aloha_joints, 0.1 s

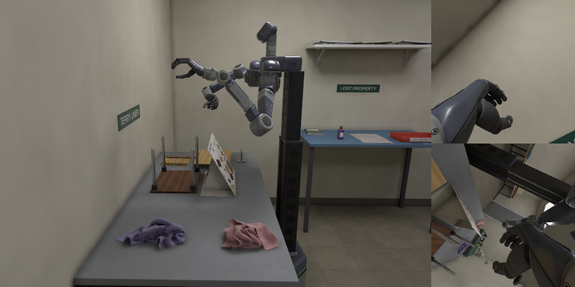R joints 74 96 -119 89 -5 80 -21, 399 -211 1212, 48 83 -29, -88 48 -8, 42, tips 15 18 125, 21 75 126, 4 75 126, -12 76 121, -27 77 109. L joints 66 53 -47 112 38 -33 14, 579 318 1462, 92 -8 -38, -37 4 -93, 34, tips 15 -22 124, 21 -71 126, 4 -71 125, -12 -72 122, -27 -74 109. Torso joints 780. Base. Camera 485 1981 1508, -6 -97 -24, -100 6 0
[1.154, 0.922, -0.817, 1.954, 0.662, -0.583, 0.248, 0.35, 0.015, -0.022, 0.124, 0.021, -0.071, 0.126, 0.004, -0.071, 0.125, -0.012, -0.072, 0.122, -0.027, -0.074, 0.109, 1.294, 1.680, -2.079, 1.548, -0.094, 1.403, -0.367, 0.44, 0.015, 0.018, 0.125, 0.021, 0.075, 0.126, 0.004, 0.075, 0.126, -0.012, 0.076, 0.121, -0.027, 0.077, 0.109, 0.780, 0.000, 0.000, 0.000]

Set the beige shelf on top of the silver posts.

[1.154, 0.924, -0.817, 1.948, 0.665, -0.579, 0.246, 0.35, 0.015, -0.022, 0.125, 0.021, -0.071, 0.126, 0.004, -0.072, 0.125, -0.012, -0.072, 0.122, -0.027, -0.074, 0.109, 1.289, 1.679, -2.078, 1.547, -0.093, 1.401, -0.364, 0.44, 0.015, 0.018, 0.125, 0.021, 0.075, 0.126, 0.004, 0.075, 0.126, -0.012, 0.076, 0.121, -0.027, 0.077, 0.109, 0.780, -0.011, 0.000, -0.101]
